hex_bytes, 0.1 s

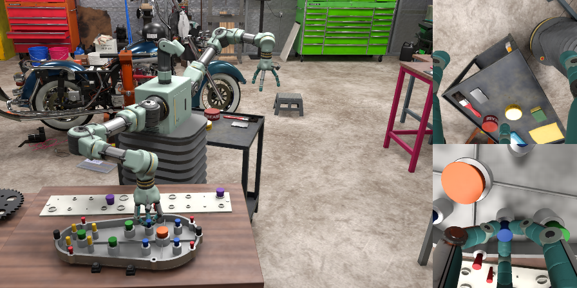R -232 846 1145, 0 100 0, -96 0 29, 14, tips 0 -15 146, 13 7 146, -14 8 146. L 274 609 2083, 0 100 0, -33 0 -94, 142, tips 0 82 147, 71 -41 147, -71 -41 147. Base. Camera 1909, 1 42 91, 100 -1 0

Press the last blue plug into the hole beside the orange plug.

7F47FC83F800800800FF98008197F27DE7EF7E381C7F07E77FC7F4802800800800000800800800800800800800800800800800800
